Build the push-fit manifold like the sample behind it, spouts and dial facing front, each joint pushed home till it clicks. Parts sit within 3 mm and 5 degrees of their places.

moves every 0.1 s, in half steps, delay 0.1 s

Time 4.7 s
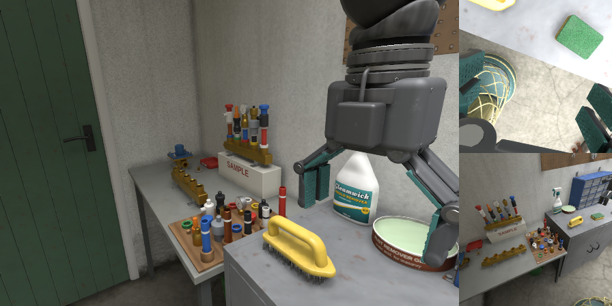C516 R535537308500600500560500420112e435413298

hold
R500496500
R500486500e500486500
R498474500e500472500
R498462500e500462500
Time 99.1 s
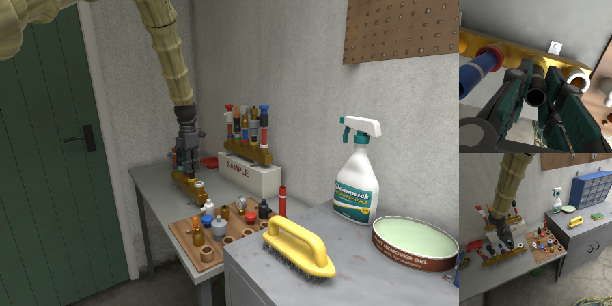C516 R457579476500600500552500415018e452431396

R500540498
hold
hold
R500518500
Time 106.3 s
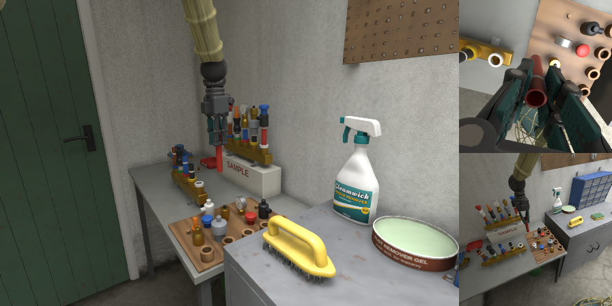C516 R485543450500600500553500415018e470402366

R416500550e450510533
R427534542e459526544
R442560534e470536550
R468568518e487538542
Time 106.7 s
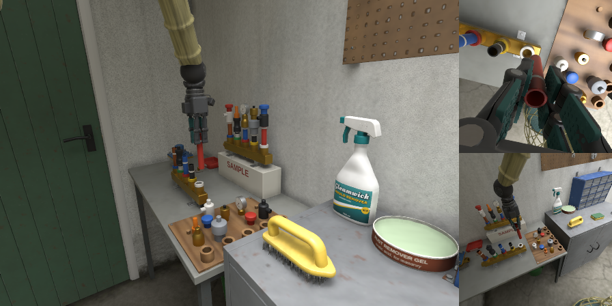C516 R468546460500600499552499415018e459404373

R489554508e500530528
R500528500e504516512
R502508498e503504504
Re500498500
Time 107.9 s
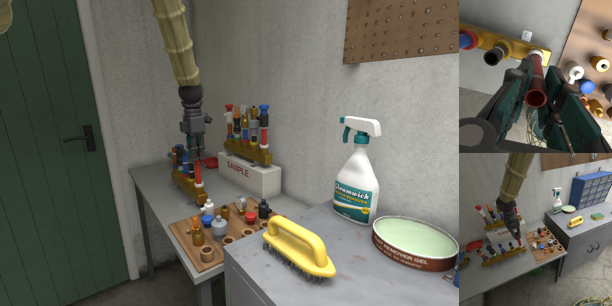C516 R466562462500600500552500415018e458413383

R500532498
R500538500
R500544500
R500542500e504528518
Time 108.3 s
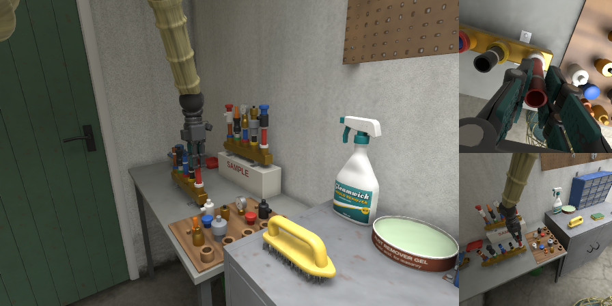C516 R466569462500600500552500415018e458418386

R500538498e504524514
Re502520512
hold
hold
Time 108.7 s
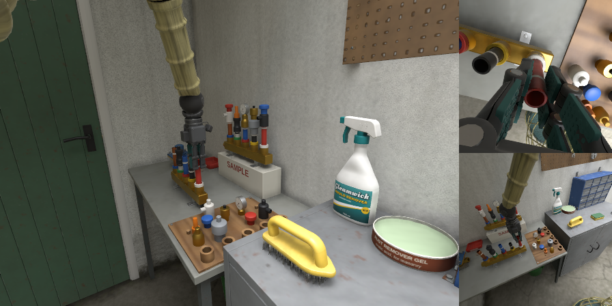C516 R466569462500600500552500415018e458419387

R500518498
R500500500
R500496500
hold
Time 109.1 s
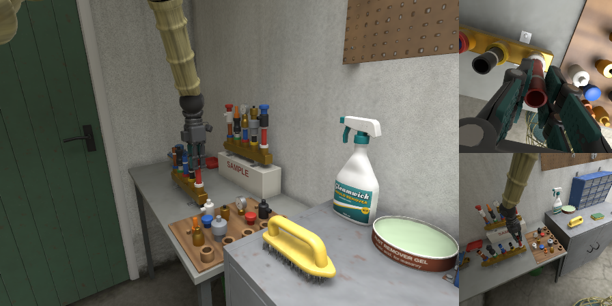C516 R466569462500600500552500415018e458418386

hold
R498496500500500500511
hold
hold
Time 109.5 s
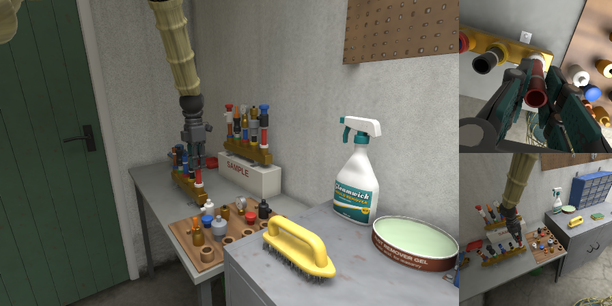C516 R466569462500600500552500415026e458418386

hold
R500488500
R500464500
R503434490500502500500e501458466
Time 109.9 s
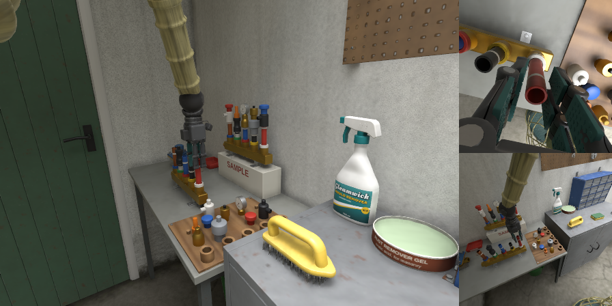C516 R466567462500600500552500415029e458418386

R508414473500504500500e503442449
R522422451500510500513e506436441
R534450425500516500500e510444440
R541496414498520500500e514466456
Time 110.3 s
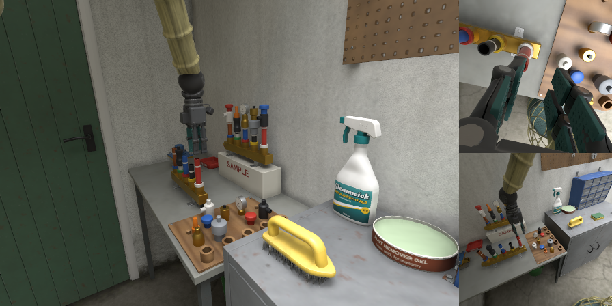C516 R468552456500600501549500413035e458406376

R538542420498518500500e518494485
R529576442498512500500e520522515
R516600466498506500500e520546542
R506608485e515562554
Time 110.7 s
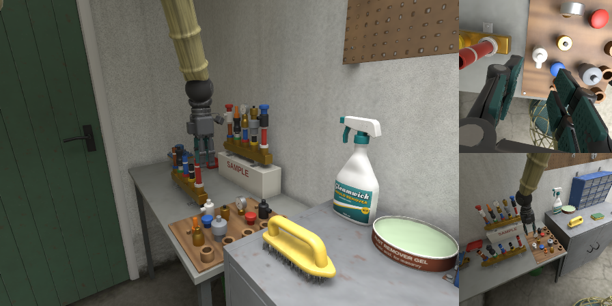C516 R477561439500600500538500407042e462403371

R501610494500502498500e512570561
R500598498e509566553
R498578498e506556542
R498548500e503536526
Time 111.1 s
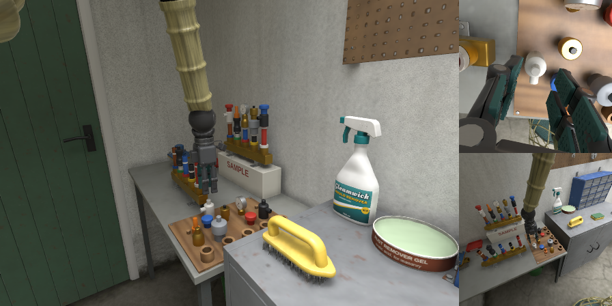C516 R477582438500600499536499407042e466418383

R500518500e501514510
Re500502502
hold
hold
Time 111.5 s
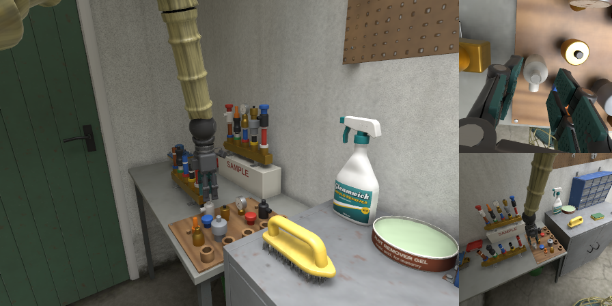C516 R477588438500600500536500407042e466422387

R500516498500502500500
R500534498500506500500
R498548498
R498552500
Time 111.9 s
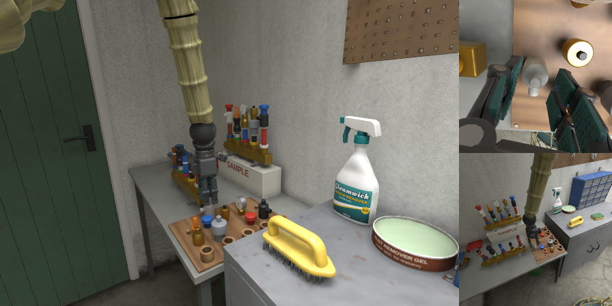C516 R477593438500600500534500406042e466425389

R500548500
R500532500
R500516500
hold
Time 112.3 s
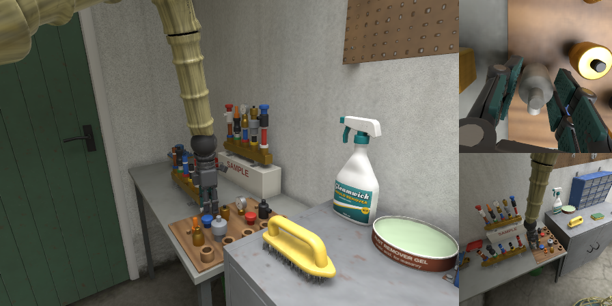C516 R477602438500600500534500406042e467433393

hold
R500498498500500500460
R500500498500500500460
R500500500500500500460
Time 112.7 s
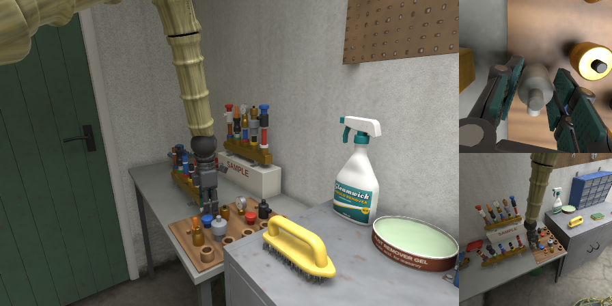C516 R477602438500600500534500406034e467433393

hold
hold
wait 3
R498478500
R498452500
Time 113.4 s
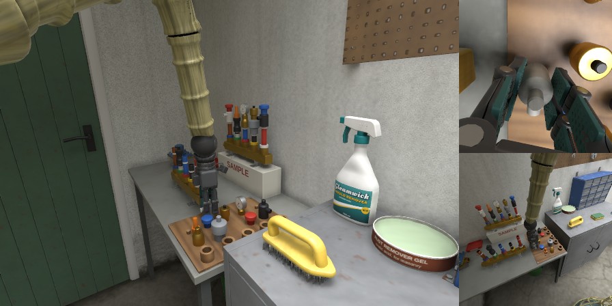C516 R477602438500600500534500406033e467433393

R500424500
R498406500
R497396504
R493396509
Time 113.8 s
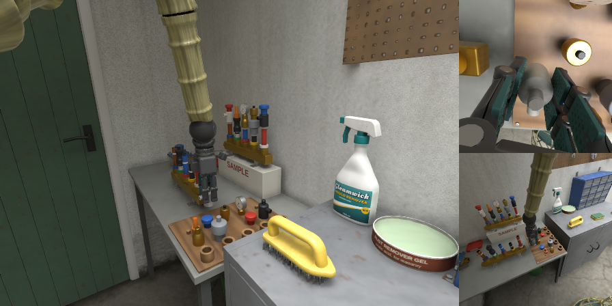C516 R477587438500600500534500406033e465422387

R490398517e487438451
R487400524
R482404533
R476412544
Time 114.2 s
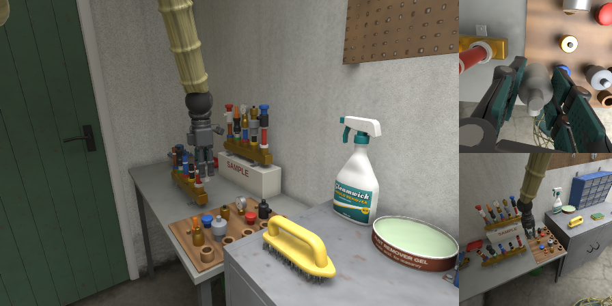C516 R475565441500600500534500406033e461407376

R464438561
R454466579
R449486590
R450494591
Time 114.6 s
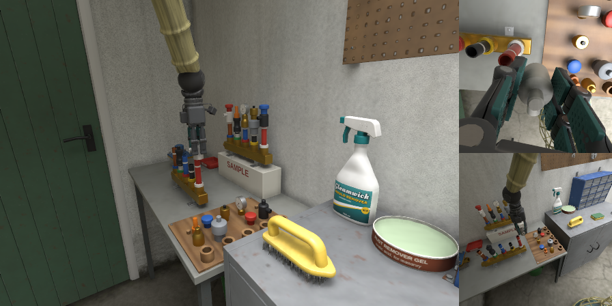C516 R468551453500600500534499406033e454404375

R447494590
R447494590
R448496592502502500500e473544542
R450496591e475546542
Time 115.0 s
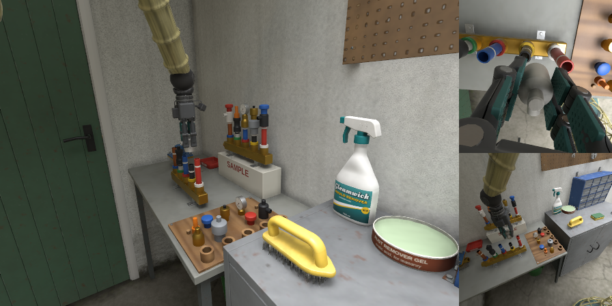C516 R457549473500600499534499406033e445412385

R450496591
R447494590
R445494590
R447496590
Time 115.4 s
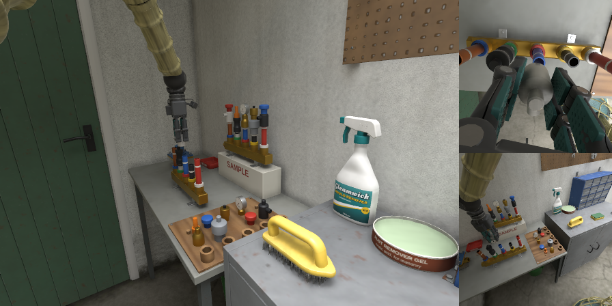C516 R445549493500600499533499406033e439424394

R451508587
R456520581
R464526563
R474528544
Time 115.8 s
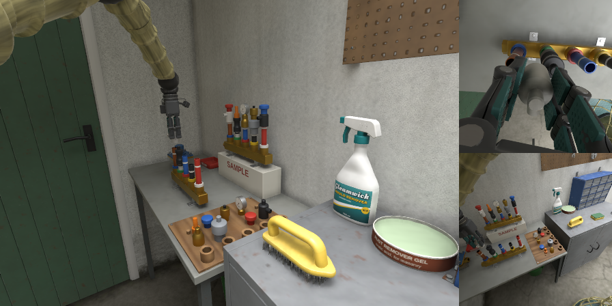C516 R435550512500600499533499406033e432440404

R487516522
hold
hold
hold
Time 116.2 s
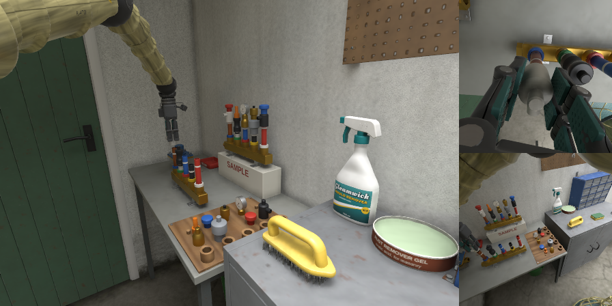C516 R431554518500600500533500406033e430448408

R502512500
R502526500
R502530500
R500526500
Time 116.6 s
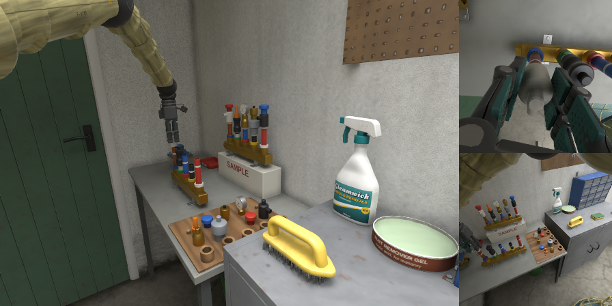C516 R431556518500600500533500406033e430450408

R500526500
R500530500
R500540500
R500544498
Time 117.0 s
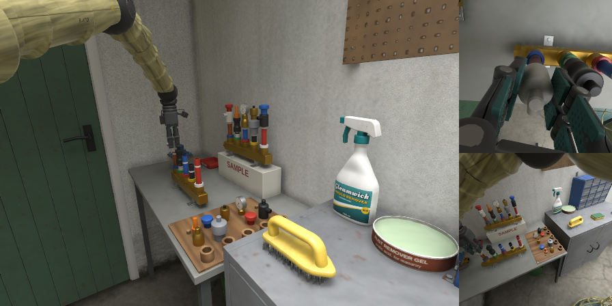C516 R431562518500600500533500406033e430453409

R500542498
R500542500500500500500
hold
hold
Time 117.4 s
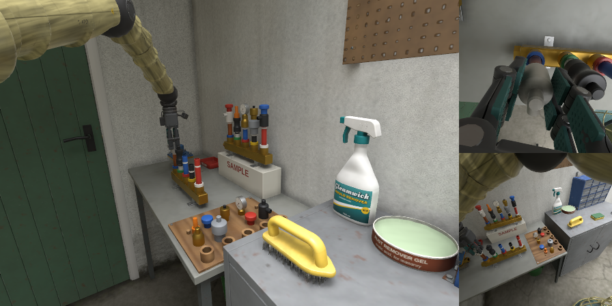C516 R431563518500600500533500406033e431455410

R500520500
R500502500
R500498500
hold
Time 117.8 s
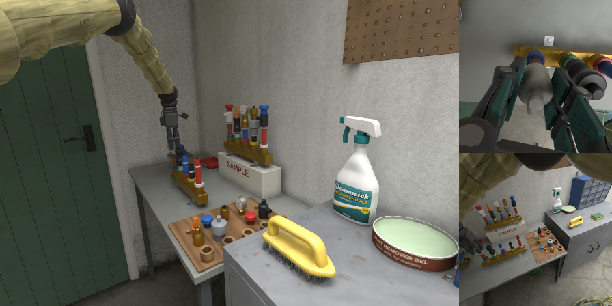C516 R431563518500600500533500406033e430453409

hold
R500498500500500500510
hold
hold
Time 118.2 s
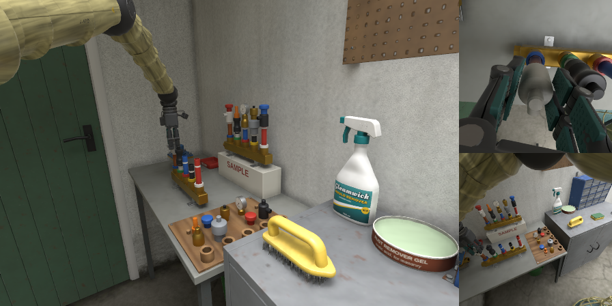C516 R431563518500600500533500406044e430453409

hold
R500486500
R500462498
R504434487500498500500
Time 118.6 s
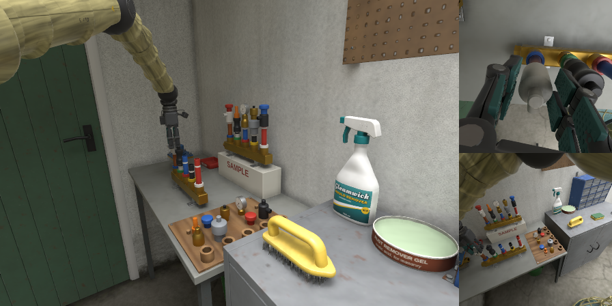C516 R432561518500600500533500406043e430452409

R514412470500494500500
R529420442500488500500e526402454
R545454411498480500500
R552490394498472500500
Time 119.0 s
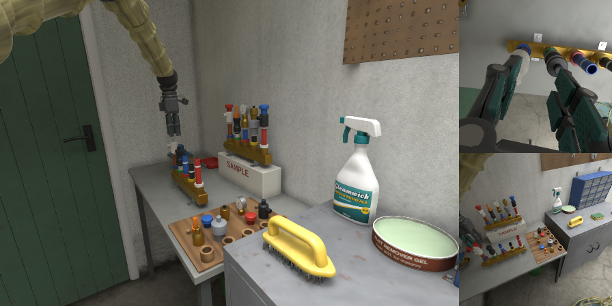C516 R436545509500600501539501408043e433437402

R556514388498468500500
R553524386498464500515
R556526388498462500500
R558526387498460500500
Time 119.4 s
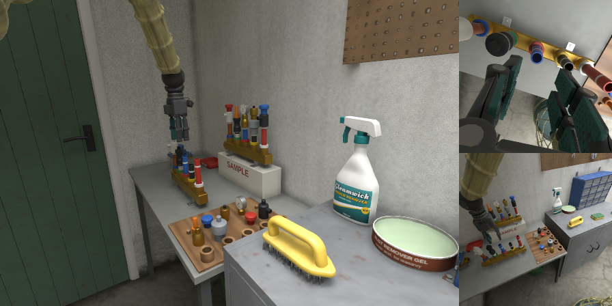C516 R448548485500600501561501421048e444419390

R556526388498458500500e578462447
R556526388498456500500
R556526388498454500500
R554528390498456500500
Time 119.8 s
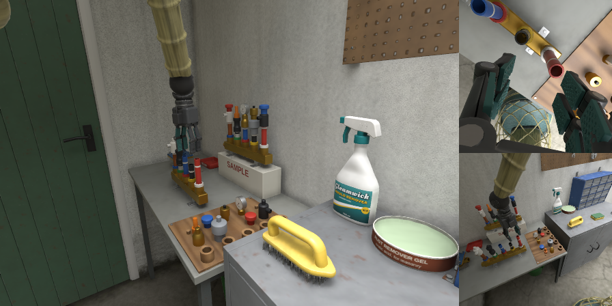C516 R460554460500600501583501445058e460410379

R552536392498458498500
R550548394498462498500
R547558401498466500500
R548566403498468500500
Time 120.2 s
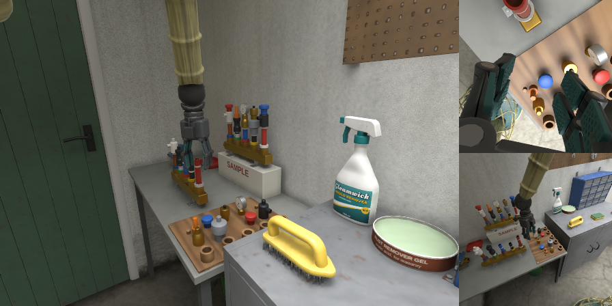C516 R470561440500600501595500469058e474406369

R548568405498470500500
R546568405498472500500e547522492
R544566407500476498500e540524497
R538556420500482498500e527522502
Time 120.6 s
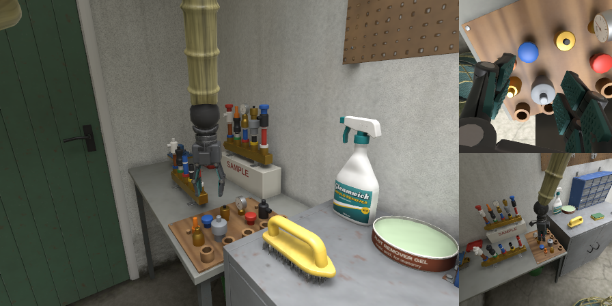C516 R482578417500600500600500494058e485410366

R528542440500488500500e515516506
R517524463498494500500e509510505
R506510483e503506504
R502502498500500498500e498500502
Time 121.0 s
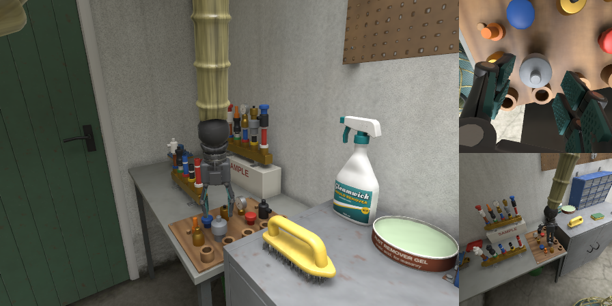C516 R488586405499600500600501502058e490414366

Re496500503
R498498500
R498508500
R498524502
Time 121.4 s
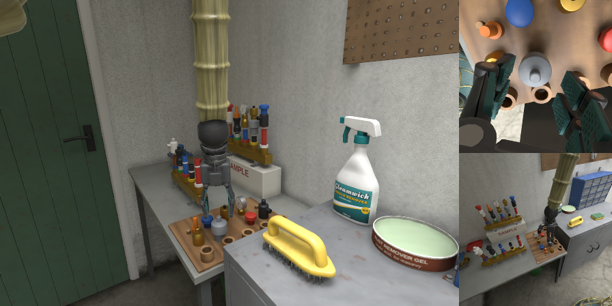C516 R488586405500600500600500502058e490414367

R498540502
R500554502
R500554500
R498542500
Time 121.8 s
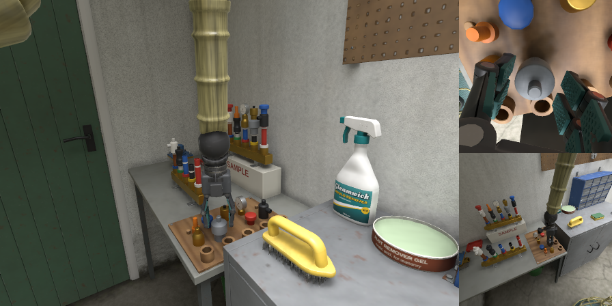C516 R488596406500600500600500502058e489421373

R498524500
hold
R500502498
R500500498500498500460
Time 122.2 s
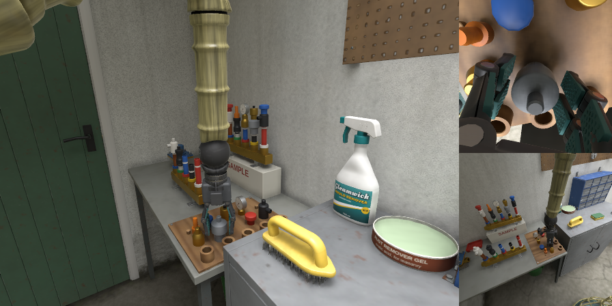C516 R488600406500600500600500502058e488426378

R500500500500498500460
R498498500500500500460
R498498500500500500490
R500498500500500500490
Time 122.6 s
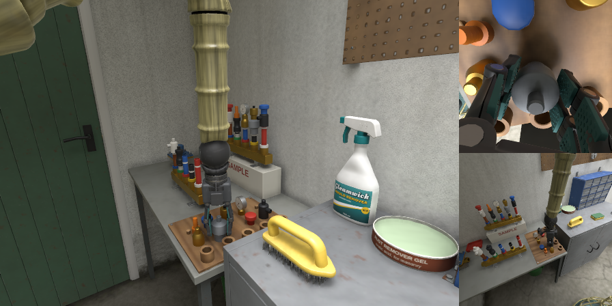C516 R488600406500600500600500503046e488426378

R500500500500500500490
hold
hold
hold
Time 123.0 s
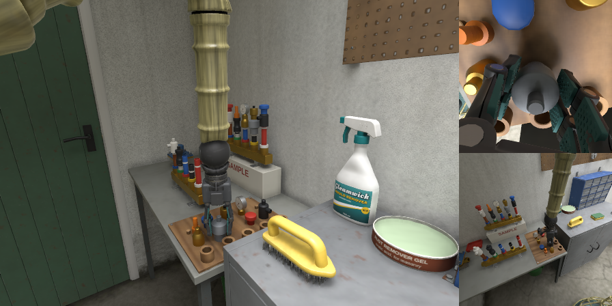C516 R488600406500600500600500503046e488426378

hold
R500476500
R499450504
R489428522
R478420545
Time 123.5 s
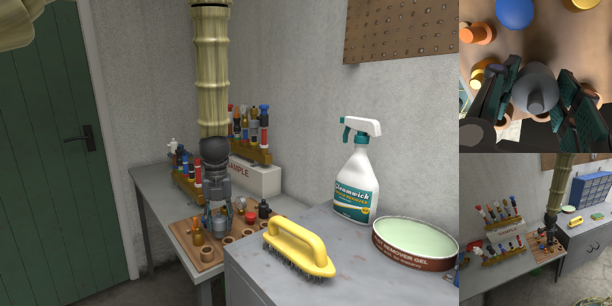C516 R488595406500600500600500503046e488422374

R472422564
R469428573
R468428575
R468428575e494480483
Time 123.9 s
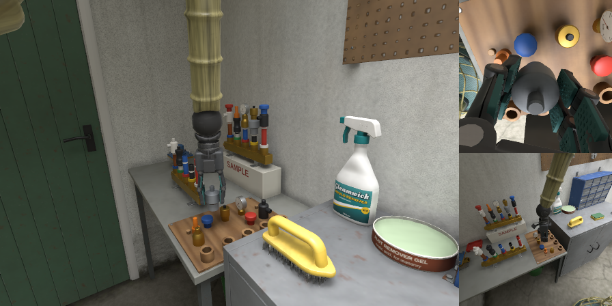C516 R482579418500600500600500503046e487412367

R468426575e492482487
R468428575e489486493
R468430575e486488498
R466430577e482492502
